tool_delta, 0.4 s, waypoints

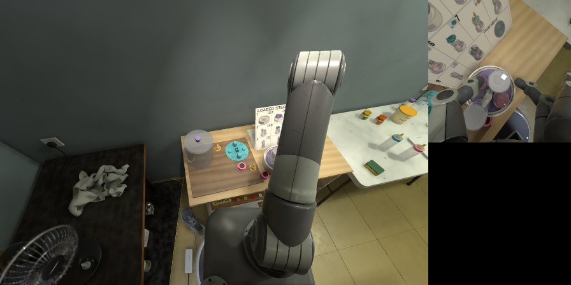R 461 829 560, 33 88 33, 75 -4 -66, 64, tips 0 -45 175, 30 125 157, 0 43 178, -30 123 159. Camera 1034, 0 82 57, 100 0 0

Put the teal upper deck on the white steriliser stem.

R502488492500500500477t500512500i500499501m500488500r500503497
